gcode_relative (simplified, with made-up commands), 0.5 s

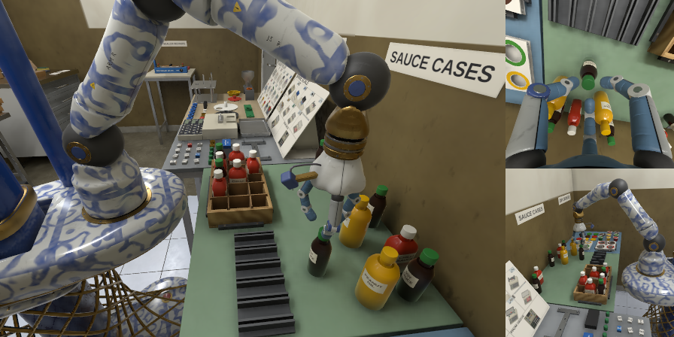R 440 -330 149, -1 0 -100, 57 82 0, 37, tips 0 -27 147, 23 13 146, -23 13 146. Base. Camera 180 -561 465, 36 77 -53, 91 -42 0

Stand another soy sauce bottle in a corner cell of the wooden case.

G91 G1 X0.3 Y-1.8 Z-1.0 A0.0 B0.0 C0.0 S37.9
